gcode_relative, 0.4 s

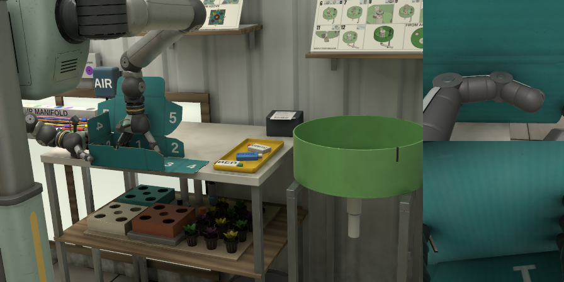R 456 -27 837, 0 0 -100, 0 100 0, 126, tips 0 -76 145, 23 74 146, 0 74 146, -23 74 146. L 430 97 855, 8 -98 -17, -99 -7 -10, 126, tips 0 79 141, 23 21 98, 0 -79 143, -23 -74 144. Base. Camera -975 -1035 1371, 85 44 -28, 44 -89 -6

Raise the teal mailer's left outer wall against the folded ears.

T1 G91 G1 X0.0 Y0.0 Z0.0 A0.0 B0.0 C0.0 S117.4
T1 M100 (index) 0.0 -0.1 1.3
T1 M100 (ring) 0.0 -0.3 1.0
T2 G91 G1 X0.0 Y0.0 Z0.0 A0.0 B0.0 C0.0 S124.7
T2 M100 (thumb) 0.0 -1.7 0.2
T2 M100 (ring) 0.0 -2.4 0.4
